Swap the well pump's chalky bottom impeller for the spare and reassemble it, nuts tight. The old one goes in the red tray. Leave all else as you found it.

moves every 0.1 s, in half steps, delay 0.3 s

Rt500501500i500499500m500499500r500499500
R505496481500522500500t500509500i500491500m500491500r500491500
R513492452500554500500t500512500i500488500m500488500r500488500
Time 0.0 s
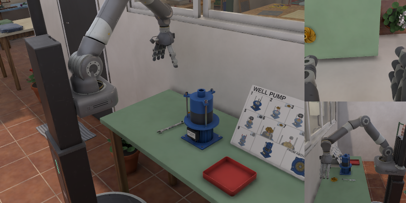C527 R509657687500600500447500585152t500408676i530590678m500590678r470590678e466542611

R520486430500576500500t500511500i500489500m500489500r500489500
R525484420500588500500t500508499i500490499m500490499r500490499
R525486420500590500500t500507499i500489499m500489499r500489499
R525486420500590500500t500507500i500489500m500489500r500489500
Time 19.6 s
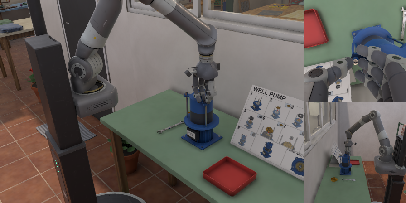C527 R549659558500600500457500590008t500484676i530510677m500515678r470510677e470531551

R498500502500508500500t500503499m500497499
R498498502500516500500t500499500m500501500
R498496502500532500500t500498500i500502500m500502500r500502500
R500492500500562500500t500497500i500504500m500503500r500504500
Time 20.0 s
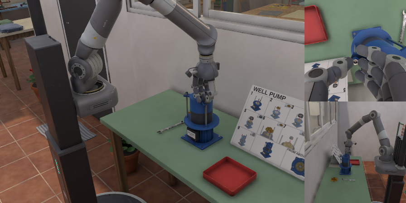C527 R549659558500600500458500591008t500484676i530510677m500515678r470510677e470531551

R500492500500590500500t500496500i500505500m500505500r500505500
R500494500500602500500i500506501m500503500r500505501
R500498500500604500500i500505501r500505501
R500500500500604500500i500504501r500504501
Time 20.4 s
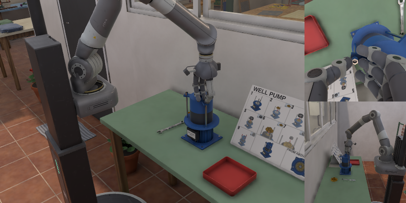C527 R549658558500600500493500600012t500482676i530512677m500517678r470513676e469531554

R500500500500604500500i500503501
R500500500498604500500i500503501
R500500500498604500500
R500500500500602500500
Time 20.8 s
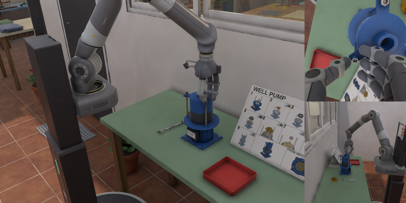C527 R549657558500600500566500575018t500479676i530517677m500520678r470518677e469530560

R500500498500602498500r500501501
R500500500500604498500
R498500502500604500500
R500500500500604500500
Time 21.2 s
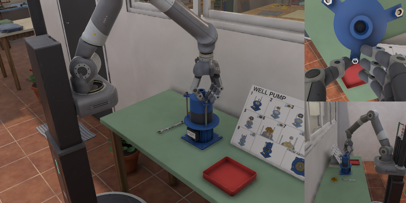C527 R549657558500600500600500495018t500479676i530519678m500520678r470519678e469530565

R500500500500602500500
R500500500500602500500
R500500500498604500500
R500500500498604500500
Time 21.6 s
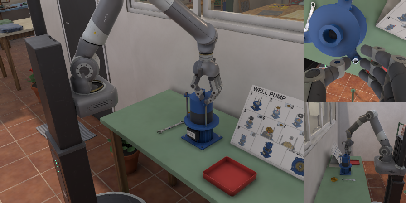C527 R549657558500600500573500432018t500479676i530519678m500520678r470520678e470531570

R500500500500604500500
R500500500500602498500
R500500500498602498500
R498502500500604500500
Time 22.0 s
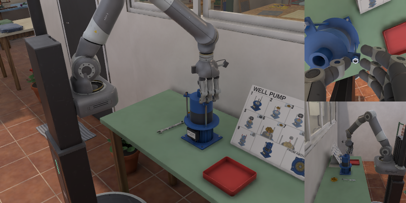C527 R549657558499600500503500400018t500479676i530519678m500520678r470520678e470532577

R500502500500604500500
R500502500500602500500e504510530
R500504500498602500500
R500508500498604500500
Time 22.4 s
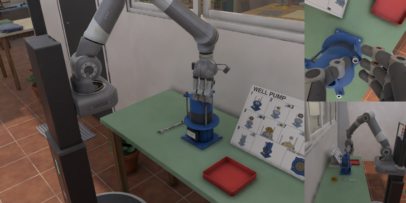C527 R549657558500600500430500428018t500479676i530519678m500520678r470520678e471534584

R500510502500596500500
R500506500500558500500
R500502498500520500500
hold
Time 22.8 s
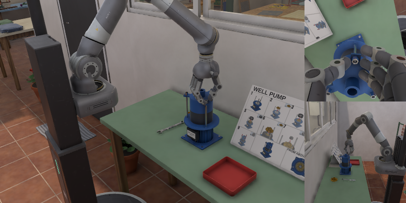C527 R549659558500600500400500499018t500479676i530519678m500520678r470520678e473537592

hold
R500500500500496500500t500505500i500495500m500494500r500494500
R500500500500494500500
R500500500500488500500t500505500i500495500m500494500r500494500
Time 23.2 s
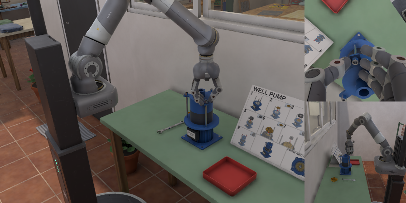C527 R549659558500600500401500516018t500479676i530519678m500520678r470520678e473538593

R500498500500474500500t500502499i500499499m500498499r500498499
R500498500500442500500t500504498i500499499m500497498r500499499
R500500500500412500500t500507497i500498499m500496498r500498499
R500500500500398500500m500495498r500498499
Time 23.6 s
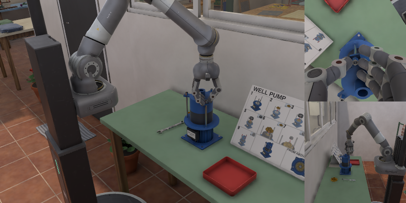C527 R549659558499600500400499505010t500482676i530514678m500516679r470514678e473537592

R500498500500396500500i500497499r500497499
R498498500500396500500t500506498m500494498
R498498498500396500500
R500500498502396500500
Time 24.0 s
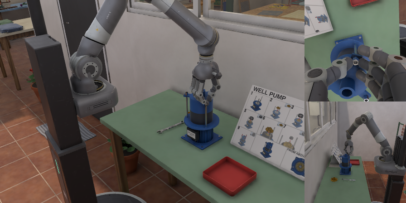C527 R549659558500600499417499445009t500484675i530513677m500516678r470512677e472534584

R500500498502396500500
R500498498500396500500
R500498500500396500500
R502500500500396500500
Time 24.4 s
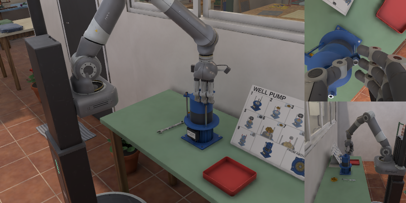C527 R549659558500600500492500400009t500484675i530512676m500516678r470511677e471532577

R502500500500396500500m500493498
R502498500500396502500
R502498500500396502500
R502500500500396500500t500506498
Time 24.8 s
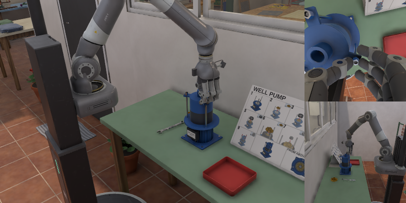C527 R549659558500600499566499425009t500484675i530512676m500516678r470511677e470531571

R500500500502396500500e497498466
R500500502502396502500
R502500502500396502500i500499500r500499500
R500500502500396500500
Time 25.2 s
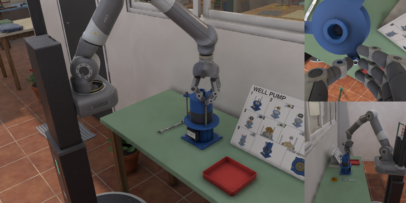C527 R549659558500600499599500485008t500484675i530512676m500516679r470511677e470531564

R500500502500396500500
R500500502500396500500
R500500502502396500500
R500500502502396502500m500493497
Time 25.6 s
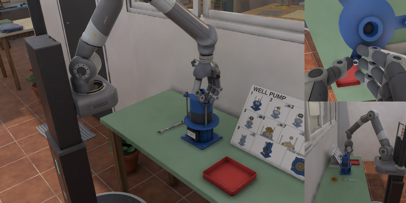C527 R549659557500600499580501560008t500484676i530511676m500516679r470510677e470531559

R500500502500396502500
R500500502500396500500
R498500502500404500500m500493498
R498500502500440500500
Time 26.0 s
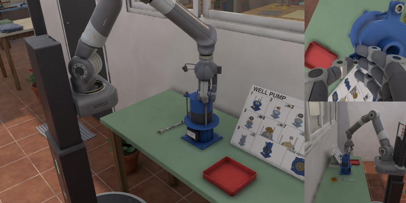C527 R549659557500600500512500599008t500484676i530510676m500516679r470510677e470531554

hold
hold
hold
Rt500504499m500497499
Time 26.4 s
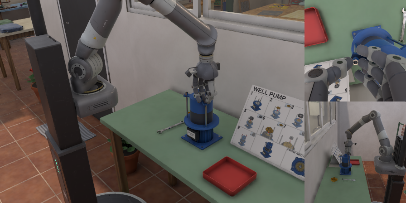C527 R549659558500600499457500590008t500484676i530510676m500516679r470510677e470531551

R498500500500506500500t500501500m500500499
R498498500500518500500t500498500i500502500m500502500r500502500
R498496502500534500500t500497500i500503500m500503500r500503500
R500492502500564500500t500496499i500505500m500504500r500505500
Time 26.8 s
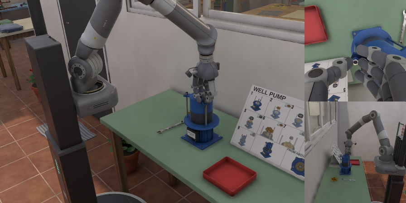C527 R549659558500600499460500592010t500483676i530510676m500516679r470510677e469531551

R500490500500590500500m500504500
R500494500500602500500t500498500i500504501r500505501
R500498500500604500500i500504501m500501500r500505501
R500500500500604500500m500499499
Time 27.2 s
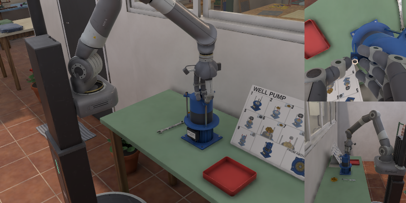C527 R549657558500600500513500599017t500480675i530515676m500520679r470514677e469531554

R500500500500604500500t500499500i500503501
R500500500500604500500
R500500500500604500500i500502501r500501500
R500500498498604500500
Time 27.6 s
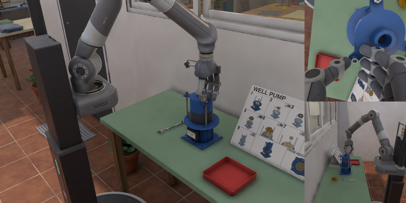C527 R549657558500600500580500560018t500479676i530518677m500520678r470518678e469530560

R500500500498604500500
R500500500500604498500
R498500500500604498500e500500516
R498500500500604500500
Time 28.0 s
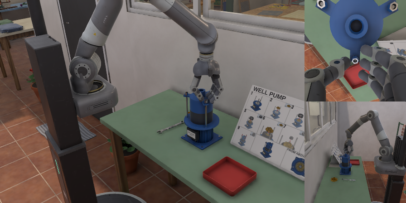C527 R549657558499600500599501484018t500478676i530519678m500519678r470519678e470530565

R500500500500604500500
R500500502500604500500
R500500500500604500500
R500500498498602500500
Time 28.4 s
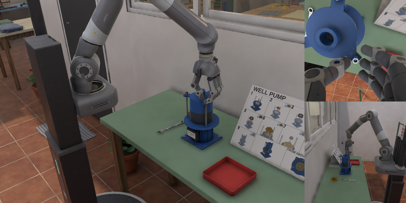C527 R549657558500600500557500418018t500478676i530519678m500519678r470519678e470531569

R500502500498602500500
R500502502500604498500
R500500500500604498500
R500498498500604500500
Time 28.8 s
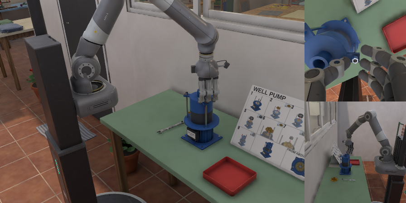C527 R549657558499600500481500402018t500478676i530519678m500519678r470519678e470532576

R500500500500604500500
R500504502498604500500
R500506500498604500500
R500508500500604500500e509514533
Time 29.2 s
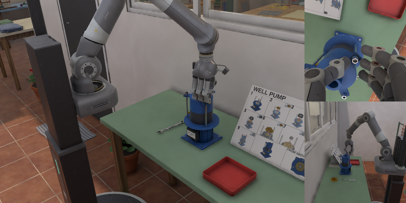C527 R549657558500600500416500445018t500478676i530519678m500519678r470519678e471533583

R500508500500596500500e507514531
R500506500500560500500
hold
hold
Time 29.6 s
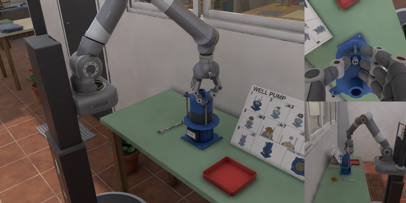C527 R549659558500600500400500510018t500478676i530519678m500519678r470519678e473536590

hold
Rt500505500i500495500m500496500r500496500
R500500500500496500500
R500500500500486500500i500495500m500496500r500496500
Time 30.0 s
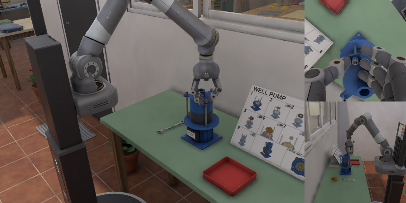C527 R549659558500600500402500518018t500478676i530519678m500519678r470519678e473537592

R500500500500474500500t500504500i500496500m500496500r500496500
R500500500500442500500t500501499i500499499m500499500r500501500
R498500500500412500500t500504498i500499499m500498499r500500499
R498498498500398500500t500506497i500498498m500497498r500499499
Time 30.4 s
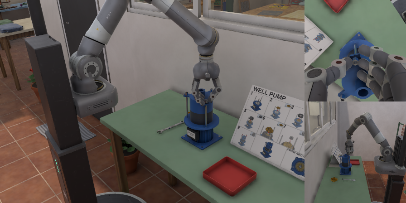C527 R549659558500600500400500502010t500482676i530514678m500516678r470514678e473537590

R500498498500396500500i500498499
R500498500500396500500t500507498m500496499r500498500
R500498500500394500500t500506498
R500498498500394500500i500499500
